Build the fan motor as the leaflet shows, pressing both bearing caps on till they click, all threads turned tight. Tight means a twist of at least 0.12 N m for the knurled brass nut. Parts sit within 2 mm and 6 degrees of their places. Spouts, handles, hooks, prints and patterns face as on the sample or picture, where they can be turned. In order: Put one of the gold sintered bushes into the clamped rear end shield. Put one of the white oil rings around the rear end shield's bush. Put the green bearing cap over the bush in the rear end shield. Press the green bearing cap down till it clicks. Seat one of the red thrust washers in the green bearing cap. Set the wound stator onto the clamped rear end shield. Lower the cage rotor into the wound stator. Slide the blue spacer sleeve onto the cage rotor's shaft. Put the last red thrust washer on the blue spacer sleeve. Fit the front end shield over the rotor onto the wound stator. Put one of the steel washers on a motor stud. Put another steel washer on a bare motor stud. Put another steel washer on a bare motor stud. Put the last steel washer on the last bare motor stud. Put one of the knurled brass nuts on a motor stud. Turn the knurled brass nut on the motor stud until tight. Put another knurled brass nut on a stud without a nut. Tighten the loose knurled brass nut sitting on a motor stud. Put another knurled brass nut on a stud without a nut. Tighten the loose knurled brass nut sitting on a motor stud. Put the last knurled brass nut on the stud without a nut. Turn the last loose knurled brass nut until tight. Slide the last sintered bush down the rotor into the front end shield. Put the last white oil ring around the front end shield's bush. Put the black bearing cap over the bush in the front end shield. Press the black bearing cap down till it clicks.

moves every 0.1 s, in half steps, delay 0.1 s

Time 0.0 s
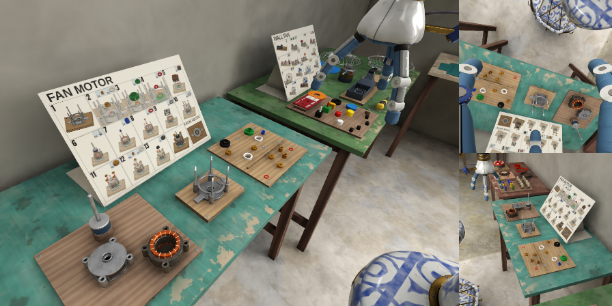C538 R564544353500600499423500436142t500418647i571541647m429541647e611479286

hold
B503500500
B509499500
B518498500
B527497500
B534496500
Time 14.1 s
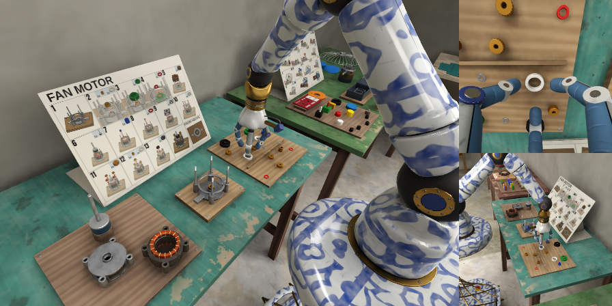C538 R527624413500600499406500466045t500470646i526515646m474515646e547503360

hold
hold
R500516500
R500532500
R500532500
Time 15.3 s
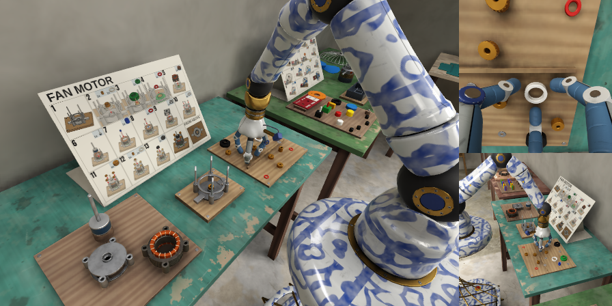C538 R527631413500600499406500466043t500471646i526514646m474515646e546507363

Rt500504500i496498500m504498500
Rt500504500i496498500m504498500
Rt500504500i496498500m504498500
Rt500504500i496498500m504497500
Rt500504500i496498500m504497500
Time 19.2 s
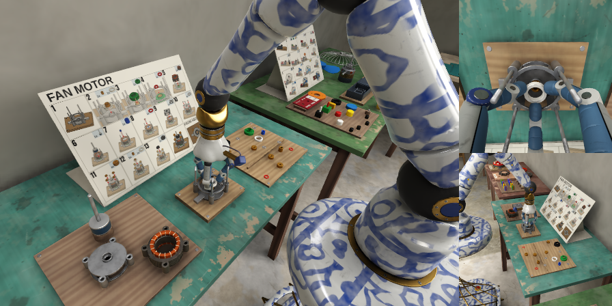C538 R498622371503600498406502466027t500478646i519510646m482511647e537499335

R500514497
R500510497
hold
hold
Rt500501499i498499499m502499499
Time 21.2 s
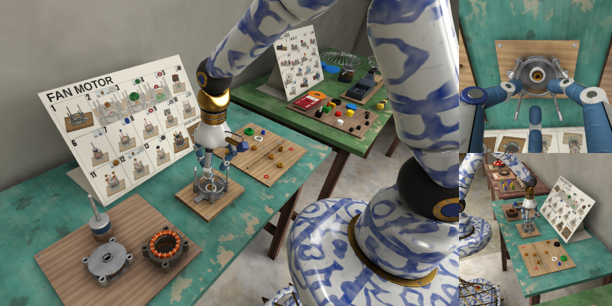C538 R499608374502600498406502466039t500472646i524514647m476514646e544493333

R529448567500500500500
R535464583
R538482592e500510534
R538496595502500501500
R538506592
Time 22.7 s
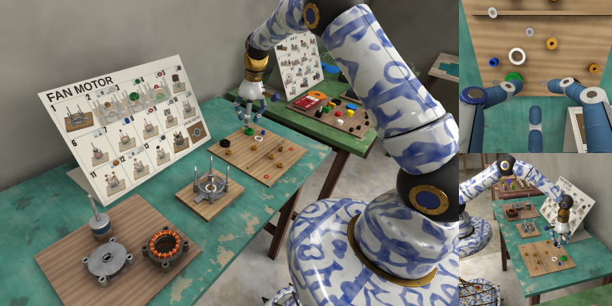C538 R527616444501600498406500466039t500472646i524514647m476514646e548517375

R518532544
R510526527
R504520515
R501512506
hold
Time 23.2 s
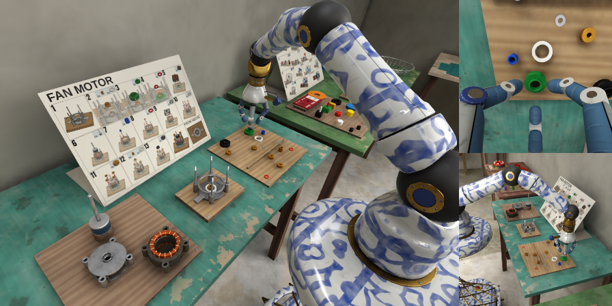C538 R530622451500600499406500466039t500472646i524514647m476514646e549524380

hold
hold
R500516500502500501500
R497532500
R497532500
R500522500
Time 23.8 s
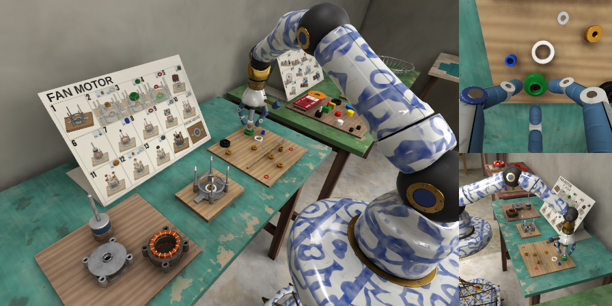C538 R529627451500600499406500466039t500472646i524514647m476514646e549526382

R500512500
R500504500
hold
hold
hold
Rt500502500i497499500m502499500
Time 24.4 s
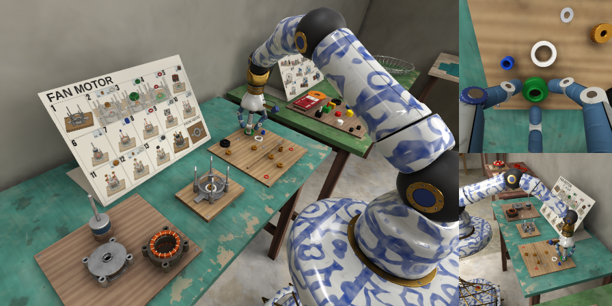C538 R529629451500600500406500466039t500473646i523513647m476514646e548527382

Rt500505500i496498500m504498500
Ri496498500
Rt500505500i496497500m504498500
Rt500504500i496497500m504498500
Rt500504500i496497500m504498500
Rt500505500i495497500m504498500
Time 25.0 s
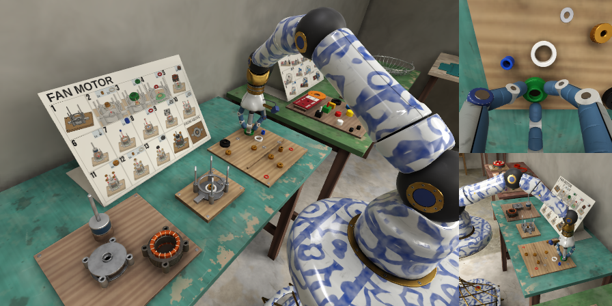C538 R529629451500600500406500466025t500480646i518510647m482511646e548527382

Rt500505500i495497500m504498500
Rt500499500i495497500m500500499
Rt500502499i497499499m503499499
Rt500505498i493496496m507496497
Rt500509496i490494494m511494495
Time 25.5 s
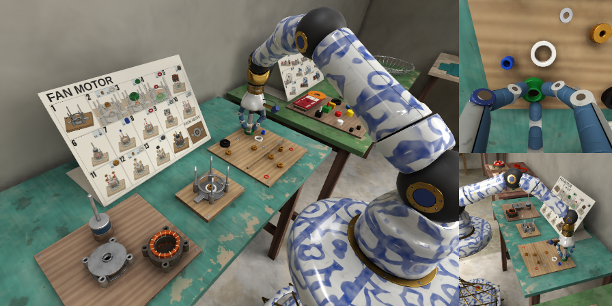C538 R529629451500600499406500466023t500481647i515509647m482511647e548527382

Rt500511496i488493494m513492494
hold
hold
Ri489492493
hold
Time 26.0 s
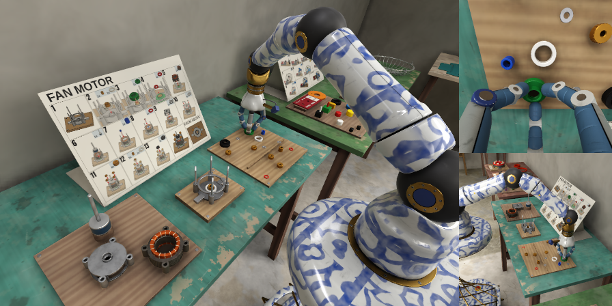C538 R529629451500600500406500466022t500482647i514510647m481511647e548527382

hold
R498488496
R496472488
R489460470
R480454449
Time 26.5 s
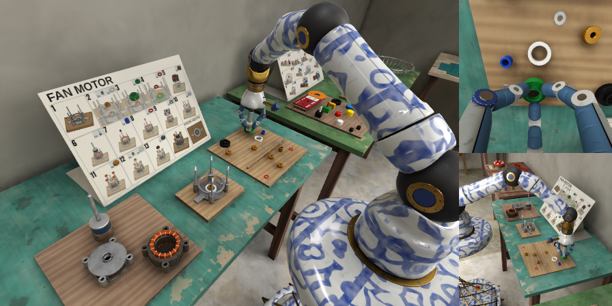C538 R529625449500600500406500466022t500482647i514509647m481510647e548525380

R472450429e483440441
R466450415498500499500
R463452410
R462456408
R462458405
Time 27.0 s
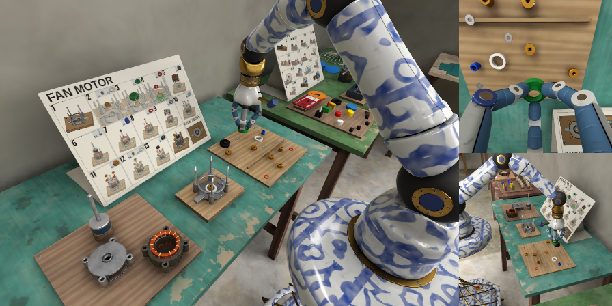C538 R519611426500600500406500466022t500482647i514509647m481510647e545505361

R462462405497500498500
R460466404
R458468402
R460472401
R460478401e504474439
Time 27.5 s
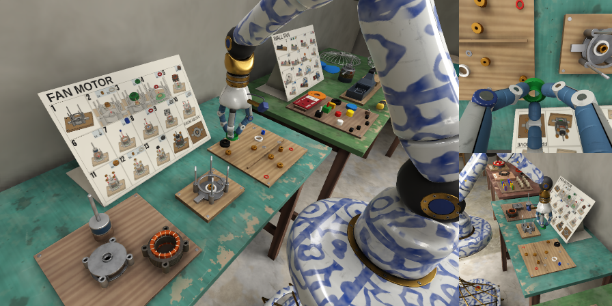C538 R509602399501600499406501466022t500482647i514509647m481510647e547494343

R460488401
R458498402
R464512411
R470530428
R480548452498500499500
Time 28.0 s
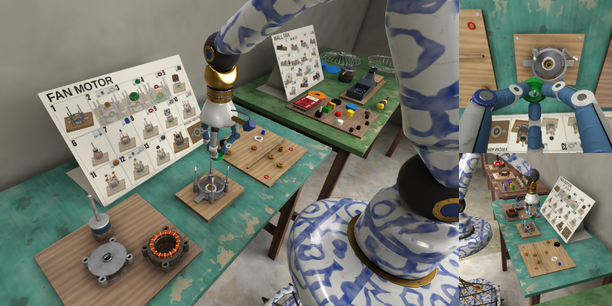C538 R499604375501600499406501466022t500482647i514509647m481510647e547491331

R488562475
R495566489
R500562497
R500546500
R500530500
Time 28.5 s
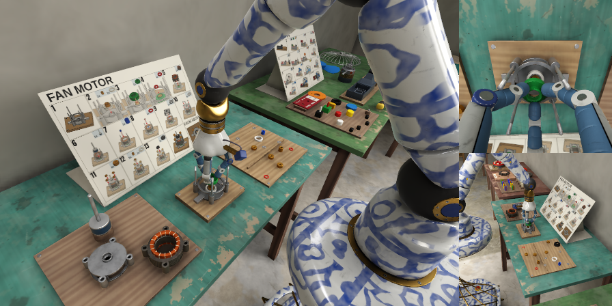C538 R498619371502600499406502466022t500482647i514509647m481510647e538497334

R500514500499500502500
R502504501
hold
hold
R500506497
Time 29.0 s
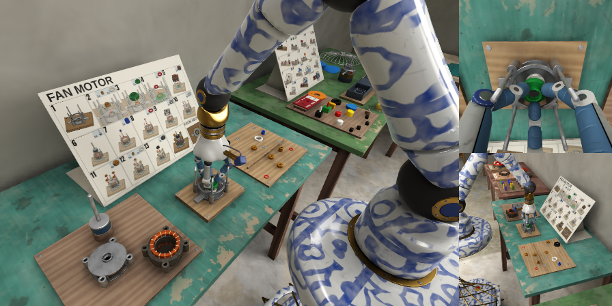C538 R498621371501600498406501466022t500482647i514509647m481510647e538498335

R502514494
R502514497
R501510498
R500508497500500500500
hold
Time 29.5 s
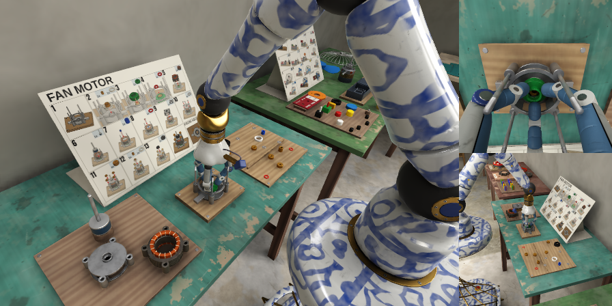C538 R498624370502600498406501466022t500482647i514509647m481509647e537499336

hold
R500498500
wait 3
Rt500509496i490493494m513494494
R501502498t500503498i495496497m508497496
R501504498t500496499i503501499m501501498
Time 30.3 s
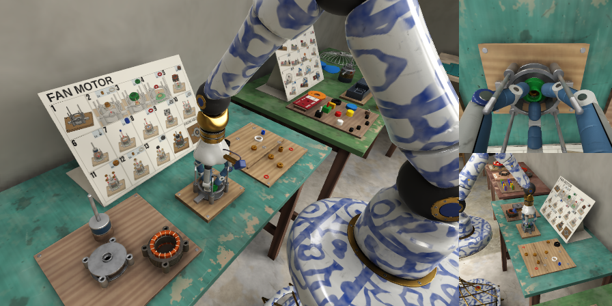C538 R498624370502600498406501466022t500482647i515509647m481510647e537499336

Rt500493500i507503500m497503499
Rt500493500i508504500
Rt500494501m495504501
Rt500495500i507504501
Ri507504502m495504501
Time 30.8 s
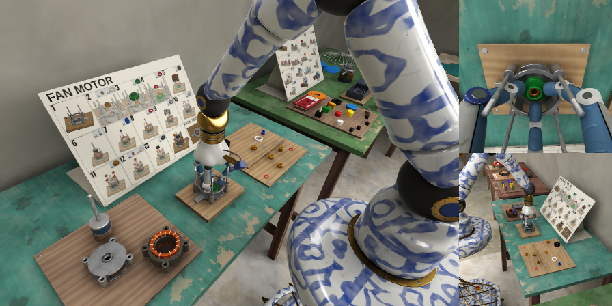C538 R498624370502600498406501466030t500475646i518511645m481511645e536499336

Ri508504503m494504502
Rt500497501i508505503
R500498497t500499501i503502502m498501501
Rt500503499i498498499m504498499
R501496498t500508497i492496497m509495496
R500490500t500507498i494497498m507496497
R500486500t500498501i505503502m495503502
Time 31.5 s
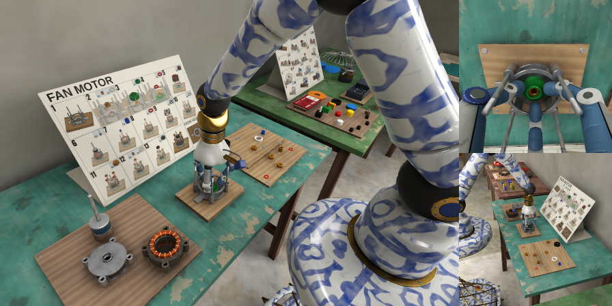C538 R498624370502600498406501466021t500479645i515509644m485509644e537499336

Rt500494503
Rt500493503
hold
Rt500497501
Rt500505499i498498500m503499500
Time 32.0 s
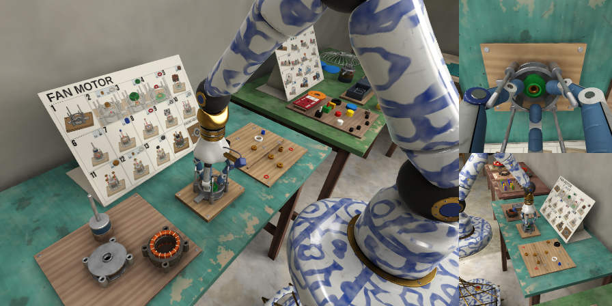C538 R498622370502600498406501466034t500474648i521512646m479512646e538498335

Rt500503501i498498501m503499501
Ri497499501
Ri497499500m502498500
Ri497499500m502498500
Ri498498500m502498500
Ri498498500m503499500
Ri498498500m503499500
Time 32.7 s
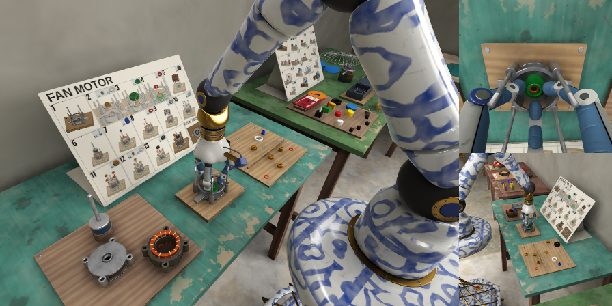C538 R498622370502600498406501466026t500476649i517510647m483510647e538498335

Ri497499500m503498500
Ri497499500m503498500
Ri497499500m503498500
Ri497498500
Ri498499500
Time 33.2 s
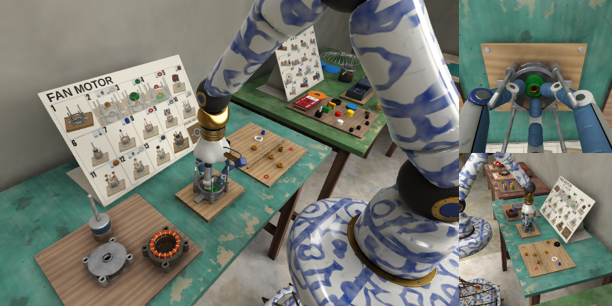C538 R498622370502600498406501466019t500476649i512507647m488507647e538498335

R500500500
R499504502498500499500
R499508504t500501500
R500510503t500502500m500500499
R502510501t500501500
R500510500
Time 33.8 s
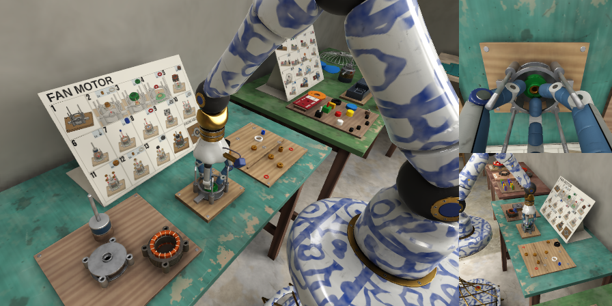C538 R498624371502600497406501466018t500477649i512507647m488507647e536500336

R500514500501500498500
R502516501m501500501
R502516501m502499500
R503518502m503499500
R502520504
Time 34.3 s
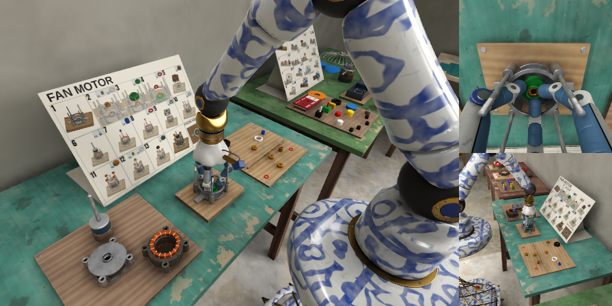C538 R498625370502600498406501466017t500477649i511506645m487506647e536500336

Rm502500500
R503518502
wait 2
R503502502i500501501m501500500
R505486503i500500501
R503460502t500501500i500499499
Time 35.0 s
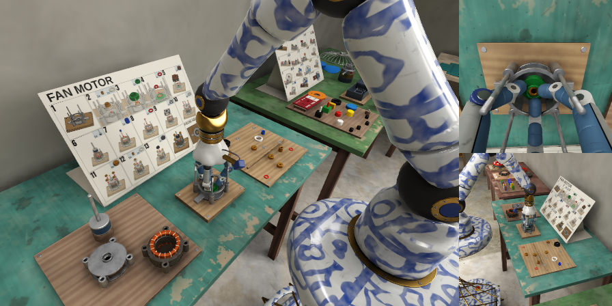C538 R498624371503600497406502466017t500477649i512506646m488507647e537500336

R503438500t500502500m498500500
R501436498t500504499i501501500m498501500
R500446500t500504499i502502502
R499460502t500504499
R500472500t500503499i501502501m500501500
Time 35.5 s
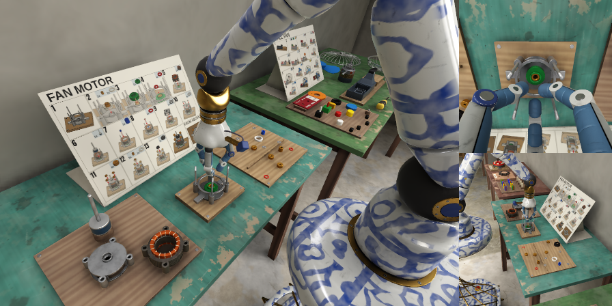C538 R498610371503600498406502466016t500481648i513506646m486507647e543494333

R500486500i501501500m500501500
hold
hold
hold
Rt500497501i503502502m497502501
Rt500483504i516510505m483510505
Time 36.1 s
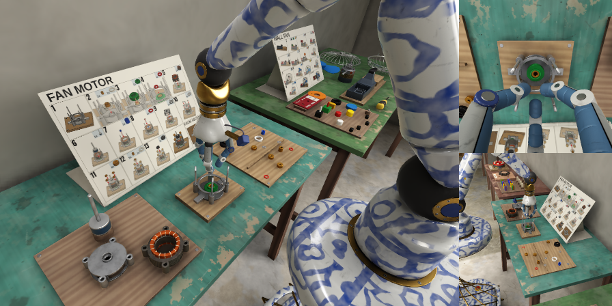C538 R498607371503600498406502466017t500483647i514508647m486508647e545492332

Rt500459506i531518506m465520506
Rt500450501i545526501m451528500
Rt500455496i542524496m466520498
Rt500473494i529517494m474515494
Rt500486496m487507495
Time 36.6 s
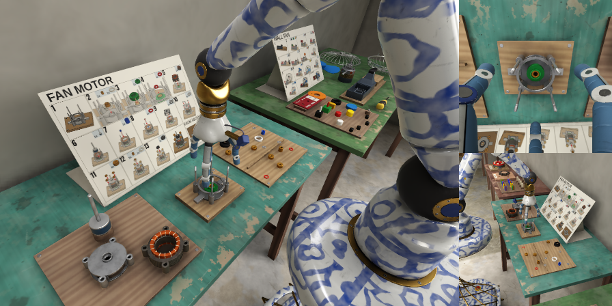C538 R498608371503600498406502466134t500423649i566538649m437537650e545492332

hold
Rt500497499
Rt500498499
R500492500t500510500i495497500m505498500
R502480501t500513500i491494500m510495500
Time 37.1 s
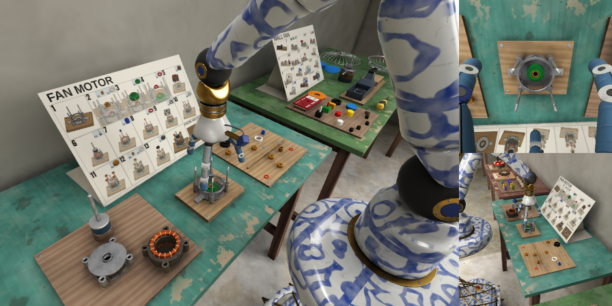C538 R498607371503600498406502466142t500418647i571541647m429540646e545492332

R514478505t500512500i491495499m510494500
R530488513500502500500t500508499i492495499m510494500
R547502523500504500500t500506500i491495500m510494500
R564516530502504501500t500505500i490494500m510494500
R575526533502504501500t500505500i490494500m510494500e518494513
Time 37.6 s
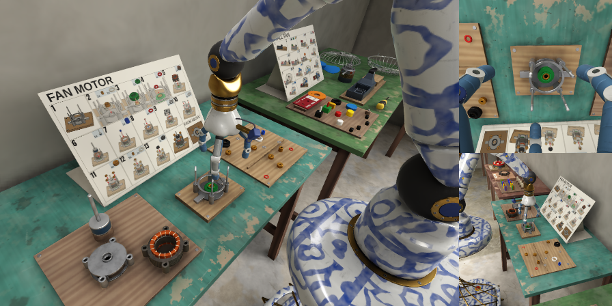C538 R508606376502600498405501468109t500436647i554531647m447531647e551489333

R576534534502504501500t500506500i490495500m510494500e512498518
R576540534500504500500t500507500i490494500m510494500e509502526
R576544534500504500500t500508500i490494500m510494498e505506531
R572546533502506501500t500508500i490494496m510494494
R567548530t500508500i490494492m510494490
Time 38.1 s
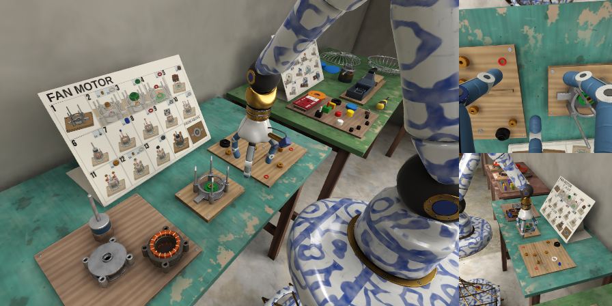C538 R527615384501600498404500471082t500445647i541523647m461523646e553490339

R558548526502504501500t500508500i490494488m511494488
R546544522t500510496i490494489m510494491
R531536515t500512491i490495493m510495495
R519528508t500512489i491495498m508495499
R509518504t500512490i495497500m505497500
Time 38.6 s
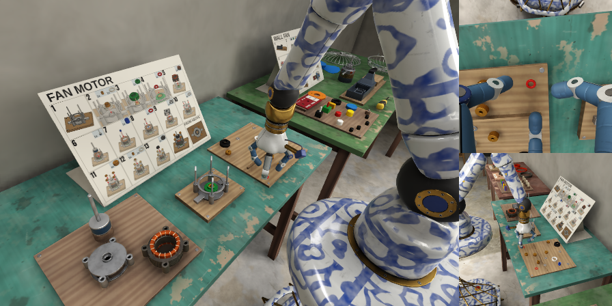C538 R539628390500600499404499474043t500463639i523514633m478513633e553495351

R504508501t500510494i496497500m503498500
Rt500508497
Rt500506499
Rt500505500
Rt500497500i498499499m501499499
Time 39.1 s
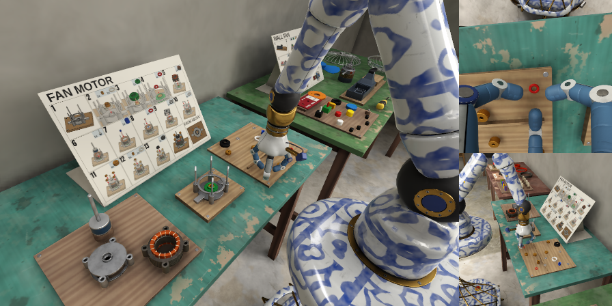C538 R540629390500600499404500474030t500476633i519511633m481511633e553495352

R500508500t500502500i499500500m501500500
R499524502500502500500m500500501
R500532503m500500501
R502528501
R500516500
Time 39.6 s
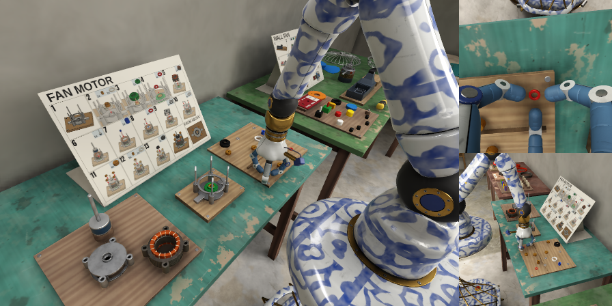C538 R540634390500600499403500475028t500478633i519511633m481511633e552498355

hold
hold
Rt500505500i496498500m504498500
Rt500510500
Rt500504500i496498500m504498500
Rt500503500i496498500m504498500
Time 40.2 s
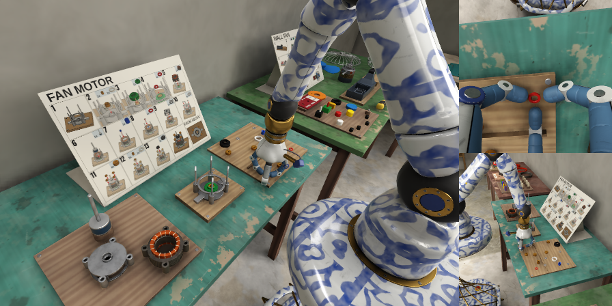C538 R540635390500600499403500475018t500485632i515509632m485509632e551499356

Rt500502501i496498501m504498501
Rt500498500i500500501m500500501
Rt500506496i491495494m509495494
Rt500511493i485491488m515491488
Rt500512493i484491488m516491488
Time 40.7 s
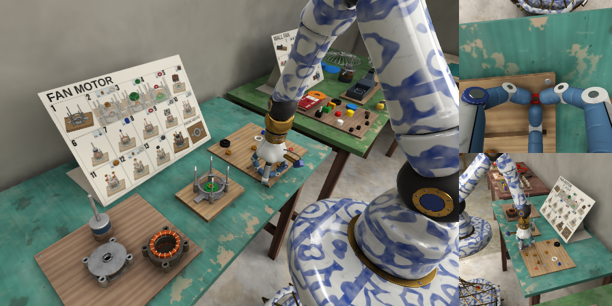C538 R540635390500600499403500475010t500486631i511507631m489507631e551499357

Rm515491488
hold
Rt500510493i486491489m514492489
Rt500509494i487492490m513493490
R500494500i488493491m511493491
R501478498t500508495i489493492m511494492
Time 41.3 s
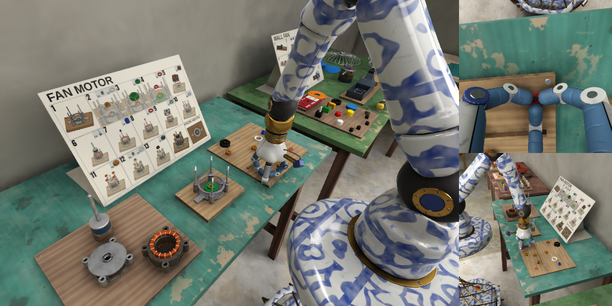C538 R540635390500600499403500475010t500487631i511507632m489506631e551498356

R493456495i489494492
R478438489500498500500t500507495i490494492m510494492
R458428480m510495493
R439428472500496497500t500507496i490494493
R428432467500494497500m509495494
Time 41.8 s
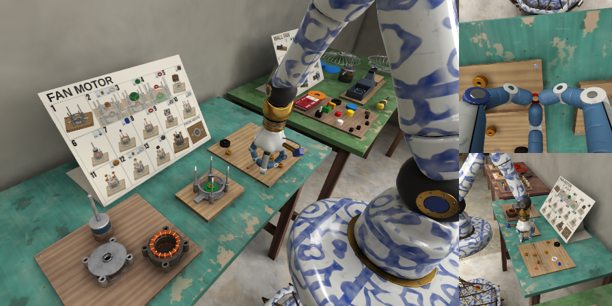C538 R533620387500600499404500473010t500487632i511507632m489506632e554491343

R420440464e494486449
R414450462497496500500i491495493e487494459
R408464460497494500500t500506496m508495494
R413482461500494500500i492495494m508496494
R422502465500494500500t500505496
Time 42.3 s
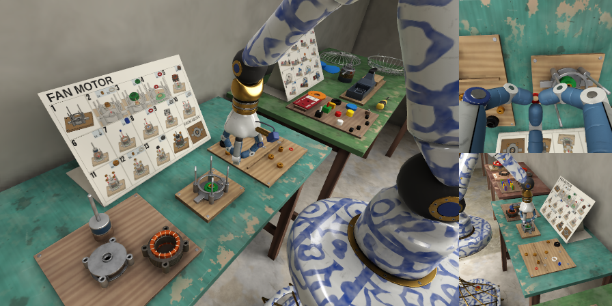C538 R513607378501600499405501469010t500487632i511507632m489506632e552489333

R436526472i493496494m507496495
R455550481499498502500
R474562489
R489562495
R498552499
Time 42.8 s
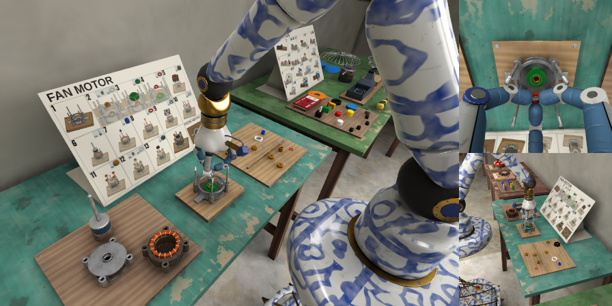C538 R498616371502600499406501466010t500487632i511507632m489506632e540496333

R502538501t500506496i492495494m508496494
R502522501
hold
hold
R500500500
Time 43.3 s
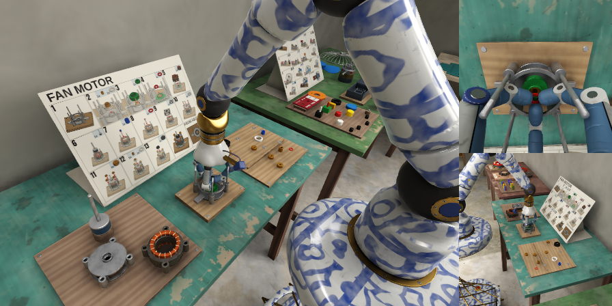C538 R498625371501600499406501466010t500487632i511507632m489506632e536500336

R500500500
R500504500
R502508501
R503510500
hold
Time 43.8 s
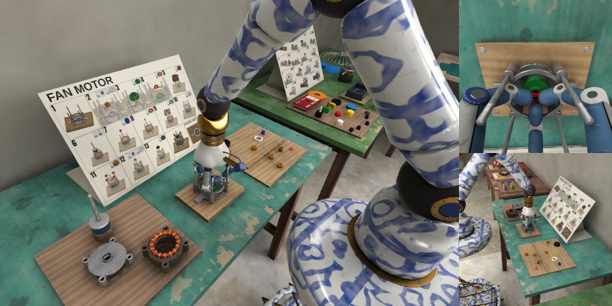C538 R498627371501600499406501466010t500487632i511507632m489506632e536500337

hold
Rt500504497i494497496m506497496
Rt500502499i498499499m502499499
Rt500499500i501500500m499500500
Rt500498500i501501500m499501500
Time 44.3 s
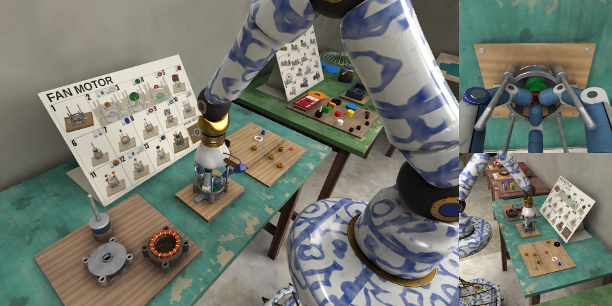C538 R498627371501600499406501466010t500487632i511507632m489507632e536500337

Rt500497500i502501500m498501500
Rt500497500i503502500m497502500
Rt500497500m497502500
Ri502501500
Rm498501500
